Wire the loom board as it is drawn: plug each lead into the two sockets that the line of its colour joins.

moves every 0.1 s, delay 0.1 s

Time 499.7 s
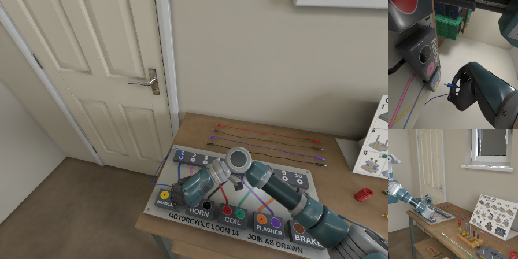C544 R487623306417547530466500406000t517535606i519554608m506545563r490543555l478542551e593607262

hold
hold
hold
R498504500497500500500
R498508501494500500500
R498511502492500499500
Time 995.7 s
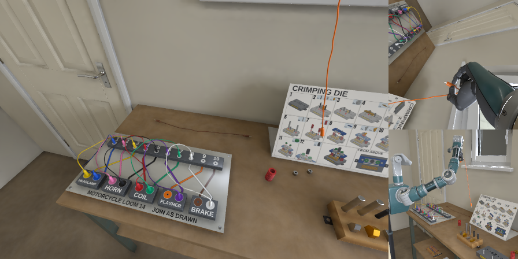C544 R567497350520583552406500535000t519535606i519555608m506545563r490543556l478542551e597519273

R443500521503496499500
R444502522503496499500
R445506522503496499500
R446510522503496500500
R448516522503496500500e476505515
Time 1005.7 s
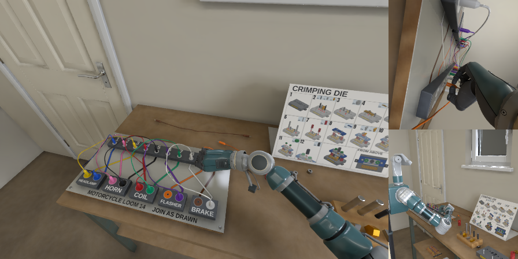C544 R512629344460547579410497456000t519535606i519555608m506545563r490543556l478542551e598609253

Ri500495497
R498500500
R498500501
R499501501
hold
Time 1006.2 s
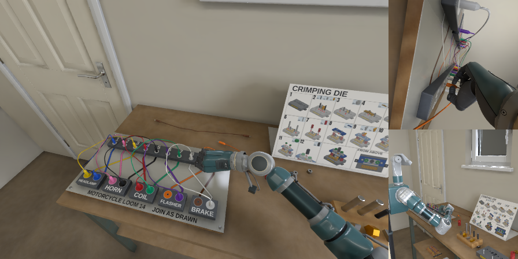C544 R512629344460547579410497456000t519535606i519555608m506545563r490543556l478542551e598609252

Ri501495497
Rt501507497i501494496
Rt501508496i502493495
Rt501509496i502492495
Rt501510495i502491494
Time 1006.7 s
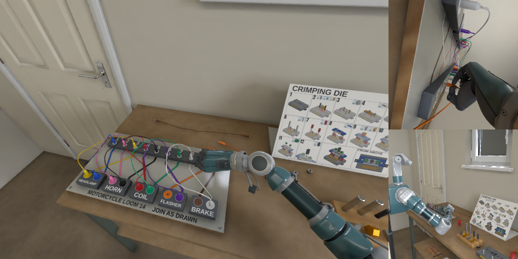C544 R512629344460547579410497456000t519535606i519555608m506545563r490543556l478542551e598609252

Rt501511494i501489493
Rt502514492i502487491
R498501500t503523485i503480484m500500501r500499501l500500501
R498501501t504528480i504476479
R496501500t504526482i505478482m500500499
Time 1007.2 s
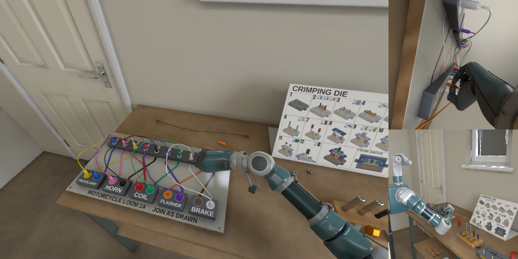C544 R512630344460547579410497456000t518535606i519555607m506545563r490543556l478542551e598609252

Rt505528479i506475479m500500499r500501499l500500499
R498502499t505529478
R498503499t505529477
hold
R497503499
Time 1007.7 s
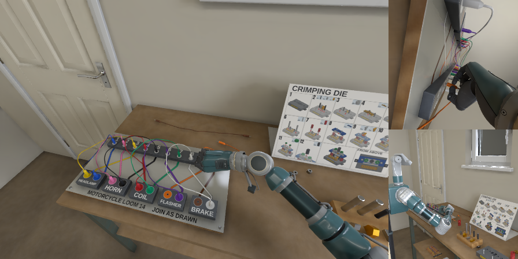C544 R511630344460547579410497456000t518535607i519555608m506545563r490543556l478542551e598610253

hold
hold
hold
R497502498
R497501498
R497502498
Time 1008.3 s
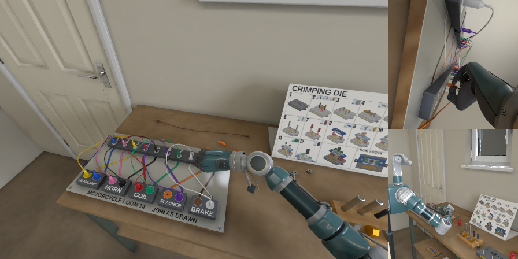C544 R511630344460547579410497456000t518536607i519555608m506545563r490543556l478542551e597610253

R497504498
R497506498
R498509498499500501500
R499510499498500501500
R499510499498500502500
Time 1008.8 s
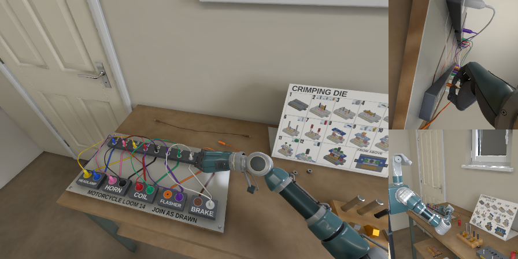C544 R511631344460547579410497456000t518536607i519555608m506545563r490543556l478542551e597610253

R499509499
R499509498
R498509498
hold
hold
